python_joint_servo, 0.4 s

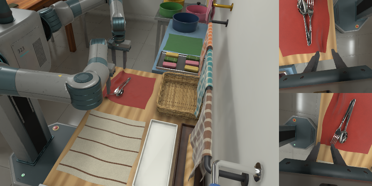R joints 94 4 -95 116 91 -84 22, 412 90 869, 0 1 -100, 100 0 0, 44. L joints 108 66 -112 135 91 -80 -22, 424 323 873, 0 -1 -100, -100 0 0, 51. Torso joints 624. Base. Camera 779 -694 1616, -16 73 -67, 97 24 3
right.servo_j([1.637, 0.072, -1.660, 2.018, 1.587, -1.459, 0.376])
right.gripper.move(0.044)
left.servo_j([1.877, 1.152, -1.959, 2.364, 1.583, -1.403, -0.382])
left.gripper.move(0.051)
torso.move(0.624)
base.move(0.000, 0.000, 0.000)

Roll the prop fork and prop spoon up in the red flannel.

left.servo_j([1.857, 1.141, -1.968, 2.371, 1.552, -1.396, -0.370])
left.gripper.move(0.009)
